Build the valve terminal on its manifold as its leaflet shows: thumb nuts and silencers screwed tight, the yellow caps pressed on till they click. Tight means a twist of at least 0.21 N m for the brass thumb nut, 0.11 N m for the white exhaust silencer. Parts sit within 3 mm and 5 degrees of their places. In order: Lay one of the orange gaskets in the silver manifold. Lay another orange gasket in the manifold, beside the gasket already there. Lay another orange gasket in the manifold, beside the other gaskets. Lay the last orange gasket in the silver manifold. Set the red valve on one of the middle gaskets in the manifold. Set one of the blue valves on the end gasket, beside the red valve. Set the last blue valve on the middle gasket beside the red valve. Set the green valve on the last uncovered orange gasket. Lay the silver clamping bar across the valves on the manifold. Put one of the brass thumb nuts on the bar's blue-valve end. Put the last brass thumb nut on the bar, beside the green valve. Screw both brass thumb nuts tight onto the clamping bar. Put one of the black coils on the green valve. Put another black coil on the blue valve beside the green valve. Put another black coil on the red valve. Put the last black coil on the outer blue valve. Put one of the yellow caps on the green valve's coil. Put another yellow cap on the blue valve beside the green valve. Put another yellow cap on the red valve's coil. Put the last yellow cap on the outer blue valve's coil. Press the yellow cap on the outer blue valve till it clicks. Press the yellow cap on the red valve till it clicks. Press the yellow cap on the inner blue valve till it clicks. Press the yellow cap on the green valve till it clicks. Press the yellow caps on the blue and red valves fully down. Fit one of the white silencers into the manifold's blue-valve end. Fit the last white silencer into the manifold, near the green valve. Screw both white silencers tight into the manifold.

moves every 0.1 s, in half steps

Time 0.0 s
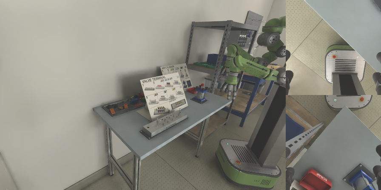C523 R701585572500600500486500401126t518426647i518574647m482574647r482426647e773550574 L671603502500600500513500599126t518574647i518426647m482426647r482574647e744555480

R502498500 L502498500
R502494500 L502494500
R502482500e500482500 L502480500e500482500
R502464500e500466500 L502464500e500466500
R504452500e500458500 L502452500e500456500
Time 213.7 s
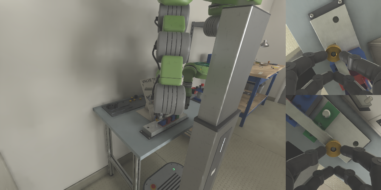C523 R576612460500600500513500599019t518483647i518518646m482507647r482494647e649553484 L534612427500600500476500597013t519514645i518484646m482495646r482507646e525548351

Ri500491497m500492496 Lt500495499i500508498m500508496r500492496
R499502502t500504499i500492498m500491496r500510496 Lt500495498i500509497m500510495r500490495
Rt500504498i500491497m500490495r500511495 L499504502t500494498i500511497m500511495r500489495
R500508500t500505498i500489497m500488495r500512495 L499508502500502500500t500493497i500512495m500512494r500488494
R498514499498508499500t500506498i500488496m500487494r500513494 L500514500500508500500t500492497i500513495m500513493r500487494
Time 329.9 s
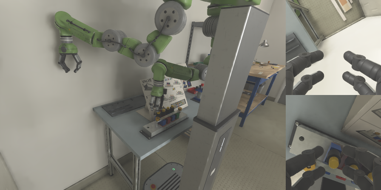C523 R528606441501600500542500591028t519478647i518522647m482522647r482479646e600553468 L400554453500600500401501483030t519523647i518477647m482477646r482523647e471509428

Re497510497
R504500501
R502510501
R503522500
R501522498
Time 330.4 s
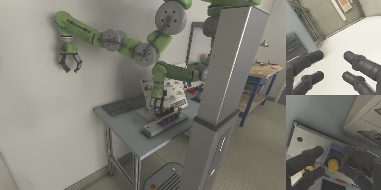C523 R528609441500600500542500591028t519478647i518522647m482522647r482478646e600554468 L400554453500600500401500483030t519523647i518477647m482477646r482523647e471509428

R501516498
hold
hold
hold
hold
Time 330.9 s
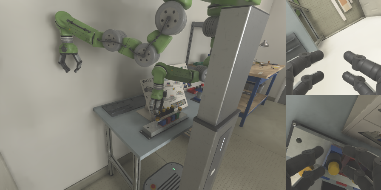C523 R528610441500600500542500591028t519478647i518522647m482522647r482478646e600555468 L400554453500600500401500483030t519523647i518477647m482477646r482523647e471509428

Rt500503500i500497500m500496500r500502500
Rt500505500i500495500m500494500r500505500
Rt500505500i500495500
Rt500505500i500495500m500495499r500505500
Rt500502500i500498500r500502500
Rt500505498i500493498m500492497r500506498
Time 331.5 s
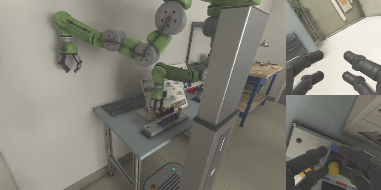C523 R528610441500600500542500591016t519485647i518516647m482517647r482483647e600555468 L400554453500600500401500483030t519523647i518477647m482477646r482523647e471509428

Rt500507497i500489496m500487495r500511496
Rt500509496i500486494m500484494r500514494
R503496500
R503492500t500495503i500507504m500499501r500501501
R503484500i500509504
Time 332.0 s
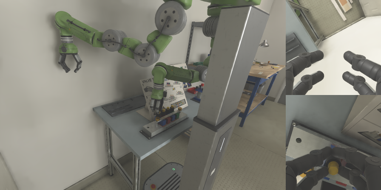C523 R528610441500600500542500591000t519491644i518506643m482515647r482484646e601555468 L400554453500600500401501483030t519523647i518477647m482477646r482523647e471509428

R503472500
R503466500i500504501
R503480500
R503494500
hold
hold
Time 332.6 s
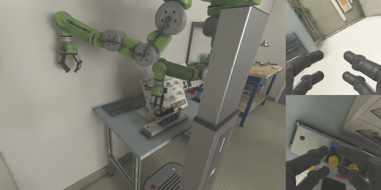C523 R528604441500600500542500591012t519486647i518514646m482514647r482486647e600553468 L400554453500600500401500483030t519523647i518477647m482477646r482523647e471509428

R521496515t500504500i500498501m500496500r500504500
R543496533t500506500i500496501m500494500r500506500
R558498546i500495500m500494500
R566500552t500506499i500494499m500493499r500506499
R561504546t500505499i500493499r500506499
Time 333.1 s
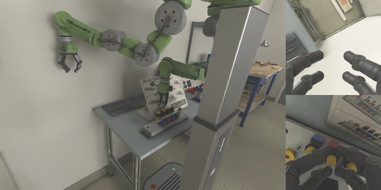C523 R539604451500600499542501591002t519492647i518510647m482508647r482491647e613552472 L400554453500600500401501483030t519523647i518477647m482477646r482523647e471509428

R547510534t500504500
R524518518t500508496i500488494m500487494r500512494
R509522505t500513493i500482490m500480490r500519490
R500520500t500506497i500492496m500490496r500509496
R503518500t500503499i500496498m500494498r500505498
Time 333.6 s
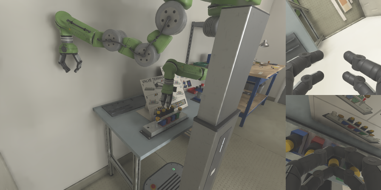C523 R545607455500600499542501591000t519496646i518506646m482505646r482495646e620552473 L400554453500600500401500483030t519523647i518477647m482477646r482523647e471509428

R503522500t500502499m500495499r500504499
R503526500m500495499
Rm500495499r500503499
hold
Rm500495500r500502500
